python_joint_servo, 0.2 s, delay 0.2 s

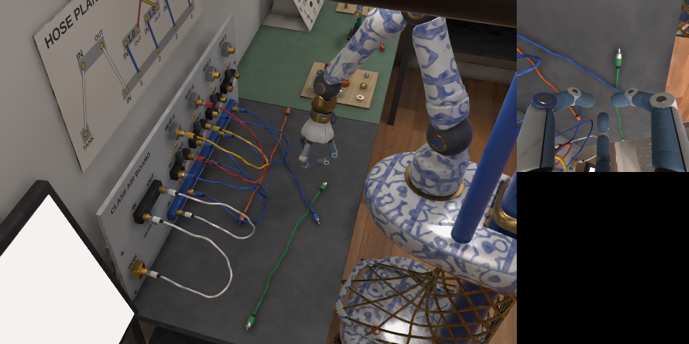R joints 16 21 22 132 15 28 -154, 392 85 908, 0 25 -97, -82 55 15, 27, tips 0 -21 132, 19 11 133, -19 11 133. Torso joints 552. Base. Camera -54 1099 2029, 36 -59 -72, -86 -52 -1
arm.servo_j([0.279, 0.361, 0.381, 2.303, 0.261, 0.497, -2.686])
arm.gripper.move(0.027)
arm.move_thumb(0.000, -0.021, 0.132)
arm.move_index(0.019, 0.011, 0.133)
arm.move_middle(-0.019, 0.011, 0.133)
torso.move(0.552)
base.move(0.000, 0.000, 0.000)

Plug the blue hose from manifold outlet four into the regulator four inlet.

arm.servo_j([0.192, 0.471, 0.585, 2.374, 0.115, 0.385, -2.697])
arm.move_index(0.018, 0.011, 0.132)
